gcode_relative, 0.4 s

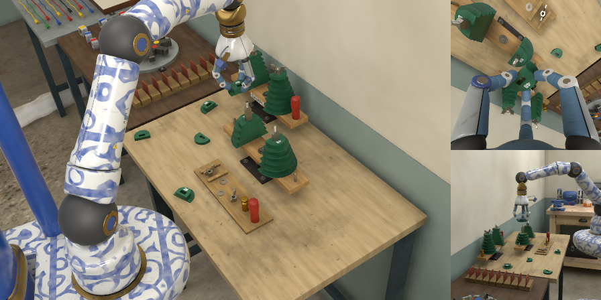R 444 387 231, 0 0 -100, -46 89 0, 32, tips 0 -24 146, 20 12 146, -21 13 146. Base. Camera 242 -750 1040, 10 74 -67, 97 -21 -10

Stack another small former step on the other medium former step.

G91 G1 X4.7 Y-2.5 Z-10.8 A0.4 B-0.2 C3.6 S16.9
M100 (middle) 0.3 -1.5 -0.8
